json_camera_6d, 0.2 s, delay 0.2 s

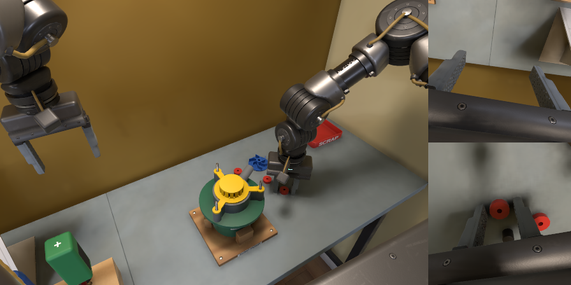R 202 134 786, 4 76 65, -98 -11 18, 38. L -276 29 518, 4 76 65, -91 29 -29, 89. Camera 1432, -4 -76 -65
{"right": {"position": [0.202, 0.134, 0.786], "rotation": [-0.208, 0.639, -0.740, -0.977, -0.106, 0.184], "gripper": 0.038}, "left": {"position": [-0.276, 0.029, 0.518], "rotation": [0.410, 0.576, -0.707, -0.911, 0.295, -0.288], "gripper": 0.089}}

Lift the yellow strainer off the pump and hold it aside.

{"right": {"position": [0.201, 0.130, 0.782], "rotation": [-0.208, 0.639, -0.741, -0.977, -0.105, 0.184], "gripper": 0.038}, "left": {"position": [-0.272, 0.029, 0.519], "rotation": [0.382, 0.585, -0.716, -0.923, 0.277, -0.266], "gripper": 0.074}}
